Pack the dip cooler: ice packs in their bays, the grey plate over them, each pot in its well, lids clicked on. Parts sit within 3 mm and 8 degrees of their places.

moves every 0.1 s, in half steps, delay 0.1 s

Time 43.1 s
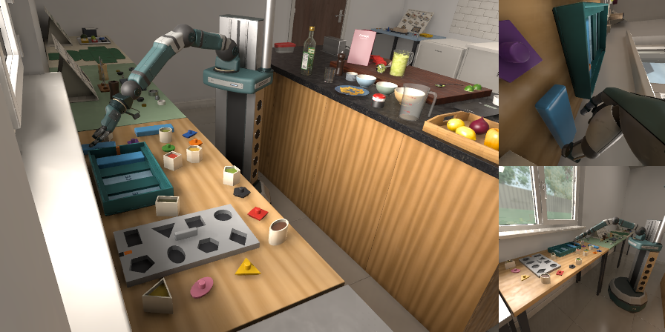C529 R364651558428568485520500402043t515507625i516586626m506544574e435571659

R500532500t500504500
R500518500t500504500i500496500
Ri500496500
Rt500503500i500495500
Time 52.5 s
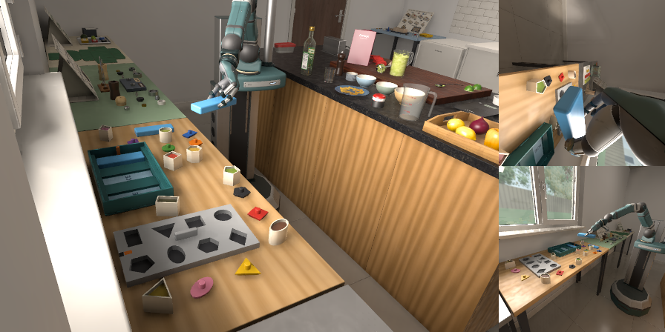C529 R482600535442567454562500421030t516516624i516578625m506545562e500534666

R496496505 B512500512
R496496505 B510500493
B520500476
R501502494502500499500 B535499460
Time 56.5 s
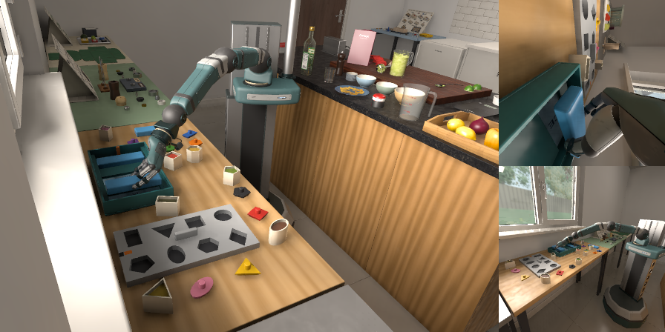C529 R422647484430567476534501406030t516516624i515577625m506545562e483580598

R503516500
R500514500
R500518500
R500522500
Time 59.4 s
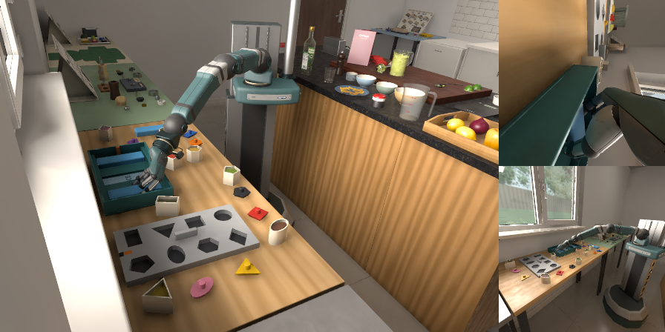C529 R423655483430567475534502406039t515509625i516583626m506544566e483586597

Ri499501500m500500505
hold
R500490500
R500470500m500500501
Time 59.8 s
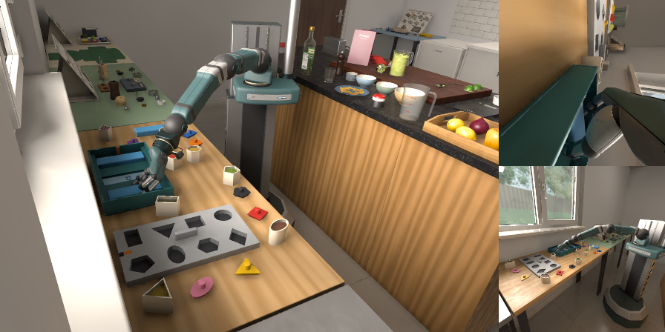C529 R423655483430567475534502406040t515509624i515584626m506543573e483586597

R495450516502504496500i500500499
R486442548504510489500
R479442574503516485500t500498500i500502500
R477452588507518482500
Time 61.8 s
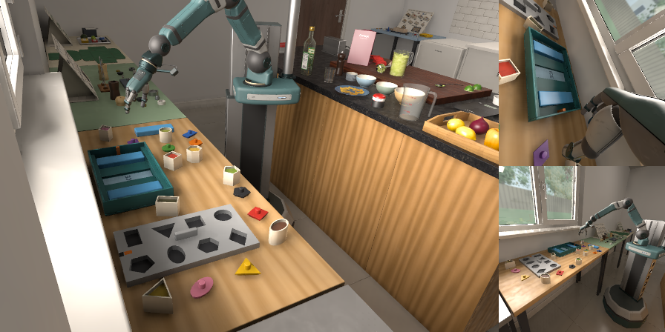C529 R404618566480597512450501413043t515507624i515586625m506543574e483526641

R475476577492532489500
R477476575492532489500
R479476574492534489500
R479476574490534490500
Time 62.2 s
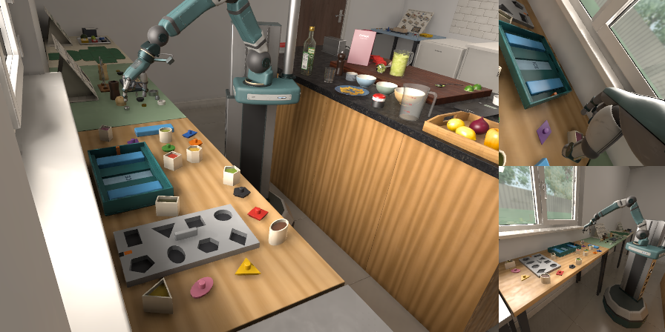C529 R400613582492599509431501428043t515507624i515586625m506543574e485522649

R479478574488534491500
R479478574490534493500
R479478574490532493500
R480478573490532493500
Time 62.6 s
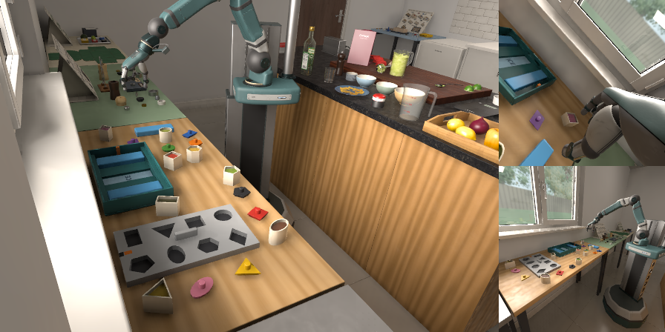C529 R396608597500600501415500448043t515507624i515586625m506543574e488518656

R482478572488534494500
R481478570488534494500
R483482563489528496500
R486488548493520498500
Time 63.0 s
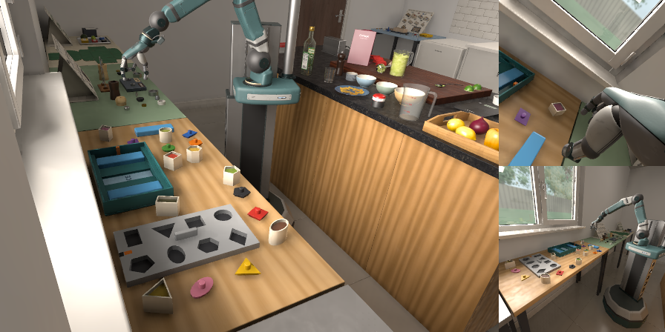C529 R393603611503600491404501471043t515507624i515586625m506543574e491516662

R492492529497512500500
hold
R499500506
R500500503500500500500
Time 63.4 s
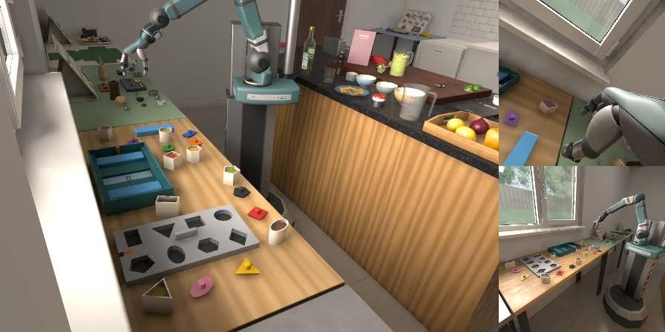C529 R391601618503599487402501480043t515507624i515586625m506543574e493515664

hold
B499500504
B498500517
B495500535
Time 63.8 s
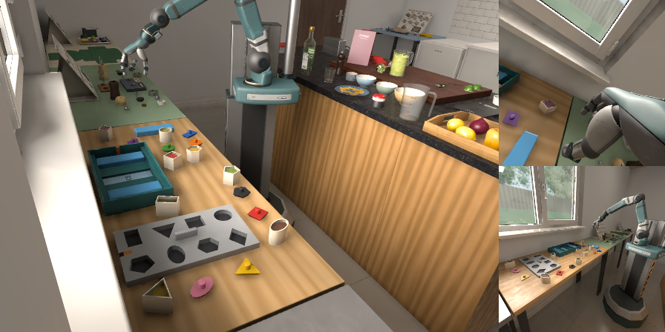C529 R391601618503599487402501480043t515507624i515586625m506543574e493515664

R502500499 B492500551
B491499562
B490499566
B490499563
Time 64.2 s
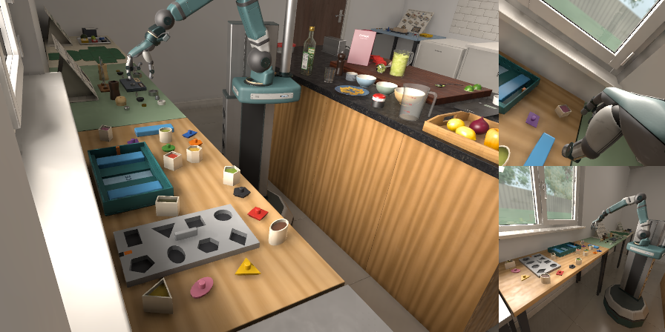C529 R402601604505599487406501467043t515507624i515586625m506543574e496515664

R500500500 B492500555
B494500542
B496500524
R500500500 B501500509
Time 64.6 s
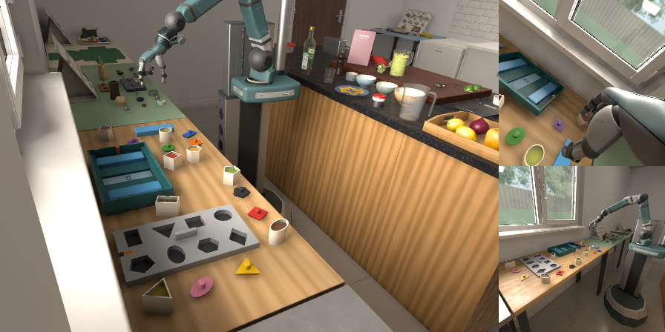C529 R417601590507599489412501452043t515507624i515586625m506543574e500515664

R497500502 B511500505
B524500509
B537500515
B547501520
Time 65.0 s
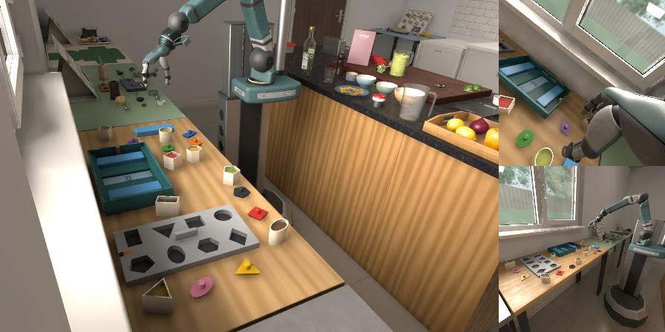C529 R422601583508599489414501449043t515507624i515586625m506543574e503515659

R502500499 B555501526
B561501528
R503500498 B564501529
R502500499 B564501531
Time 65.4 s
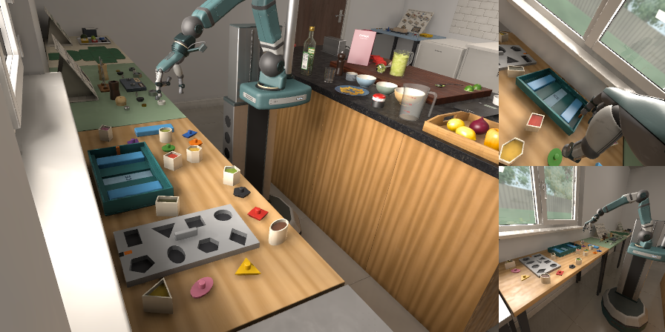C529 R440601556508599489418501443043t515507624i515586625m506543574e515515638

B560501529
B553501526
B543501522
B532501516
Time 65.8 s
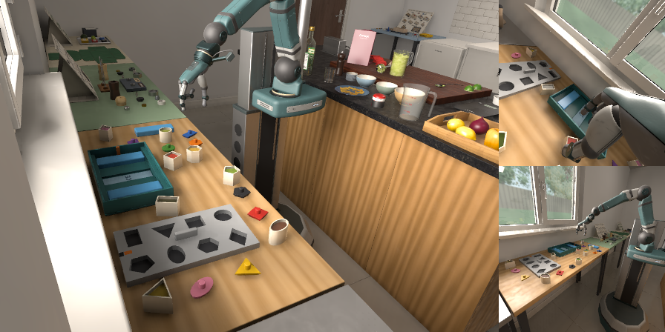C529 R464601527509599490423501436043t515507624i515586625m506543574e532515616

R497498502 B520500509
B509500501
B507500490
R500500503 B514500476
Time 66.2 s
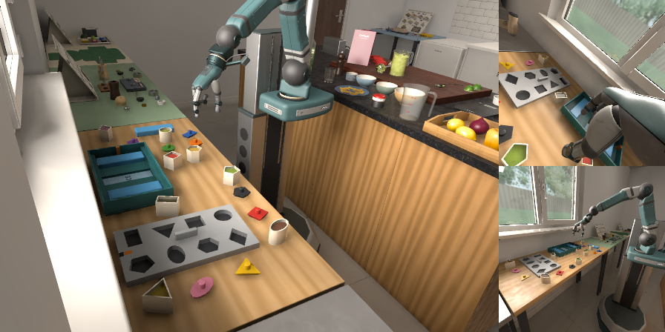C529 R474601517509599491425501434043t515507624i515586625m506543574e539515607

B525499461
R502502496 B534499449
B541498439
B545497431
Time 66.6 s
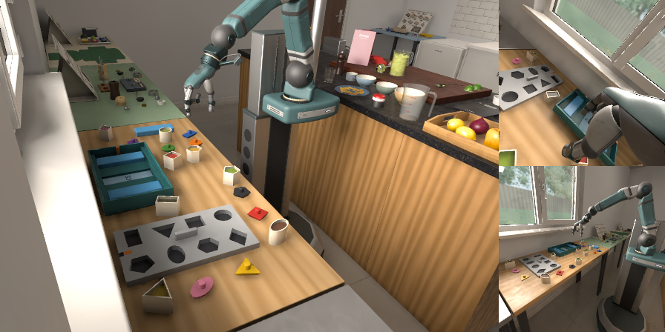C529 R466601517508599490418501442043t515507624i515586625m506543574e541515600

B549497426
R499500498500500500500 B550497427
B548497428
B544497433
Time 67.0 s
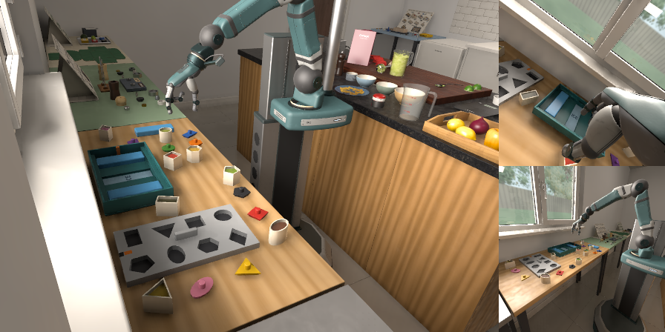C529 R452601520506599488408501461043t515507624i515586625m506543574e542515585

R500500503 B539498442
B532498453
B523499465
R500500503 B514499481
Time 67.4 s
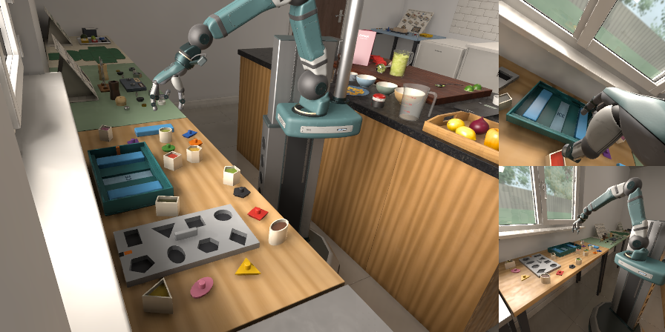C529 R441601524504599487402501478043t515507624i515586625m506543574e541515573

hold
R502500499
hold
hold
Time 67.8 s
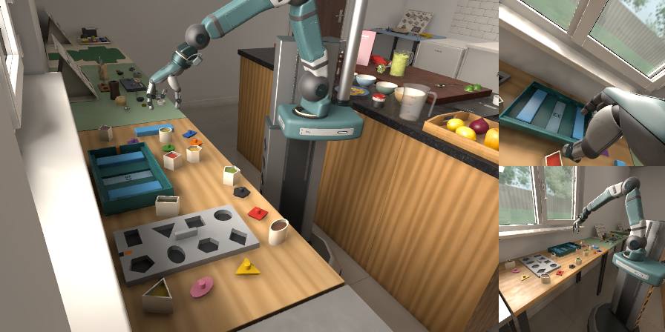C529 R439601525503599487402501481043t515507624i515586625m506543574e541515570

R494506512497506500500
R490514530494514499500
R485524549489524498500
R479530561486532498500
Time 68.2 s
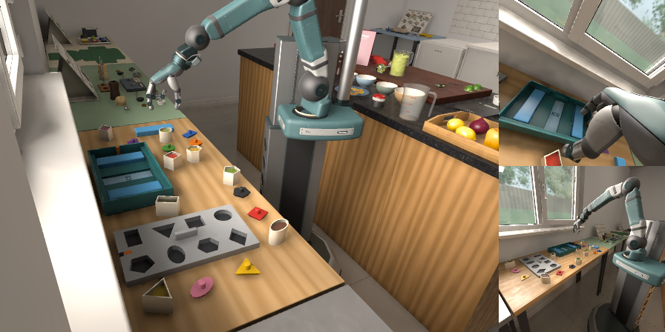C529 R438603528503599485401501486043t515507624i515586625m506543574e540515570

R475536569484534499500
R474538575484534502500
R475538577485534504500
R475536579485534504500
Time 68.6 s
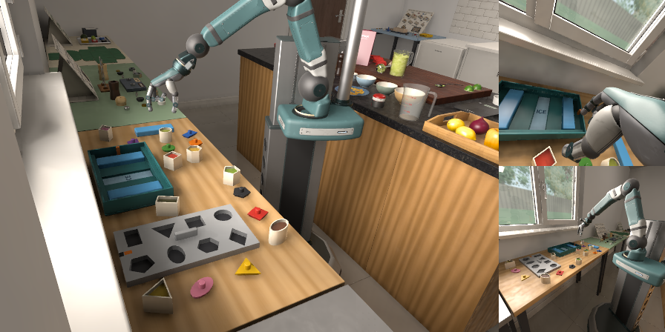C529 R433610541498596474401501510043t515507624i515586625m506543574e538516573

R473538581485534504500
R475540582484534505500
R473542583483534508500
R474544585483534508500
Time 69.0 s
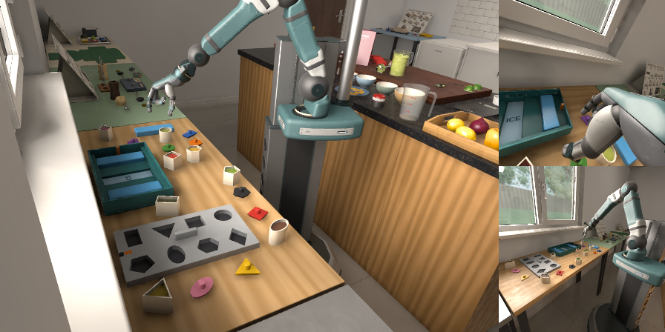C529 R428618557487592464406501535043t515507624i515586625m506543574e533518576

R474544588484534509500
R473544591486534511500
R473546593486532511500
R471548595485532514500
